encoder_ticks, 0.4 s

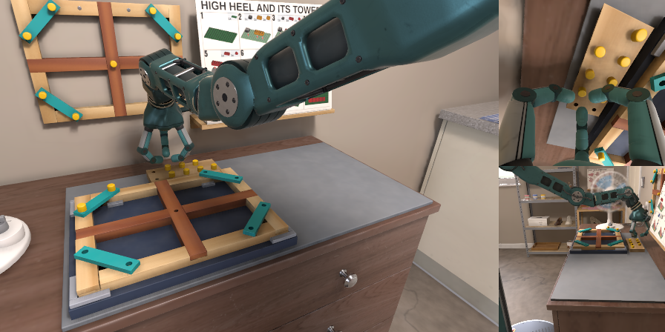R joints 10 53 44 -18 -61 -151, 689 -134 52, 0 0 -100, -82 57 0, 24, tips 0 -21 136, 18 10 137, -17 10 136. Torso joints 710. Base. Camera 102 296 386, 55 -71 -44, -78 -62 3
2158,2650,2547,1843,1359,327,24,0,-21,136,18,10,137,-17,10,136,710,0,0,2048

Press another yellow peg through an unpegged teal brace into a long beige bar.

2158,2661,2476,1830,1411,348,24,0,-21,136,18,10,137,-17,9,136,710,0,0,2048
